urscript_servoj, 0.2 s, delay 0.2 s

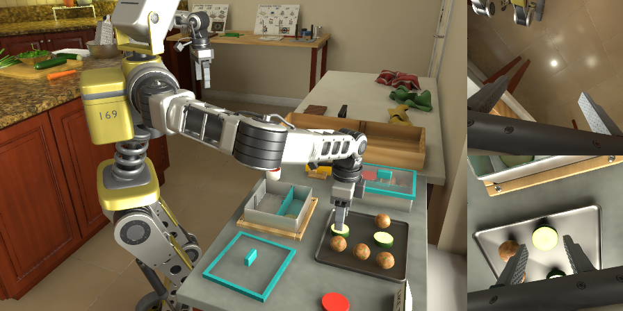R joints 90 67 -108 91 -90 72 -113, 443 -391 50, 0 0 -100, 67 74 0, 55. L joints 0 110 18 136 -63 87 -132, 274 296 250, 0 0 -100, 0 100 0, 110. Torso joints 419. Base. Camera -46 -1061 637, 27 85 -45, 95 -32 -4
servoj([1.5744, 1.1629, -1.8857, 1.5948, -1.5782, 1.2600, -1.9678]) # right
rq_move(127) # right
servoj([0.0050, 1.9283, 0.3102, 2.3683, -1.1010, 1.5232, -2.2998]) # left
rq_move(0) # left
set_torso([0.419])
set_base([0.000, 0.000, 0.0000])

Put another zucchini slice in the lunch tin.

servoj([1.5203, 1.1417, -1.8962, 1.5661, -1.5936, 1.1995, -1.9687]) # right
servoj([0.0059, 1.9275, 0.3096, 2.3687, -1.1013, 1.5238, -2.2996]) # left
set_base([0.000, 0.000, 0.0001])
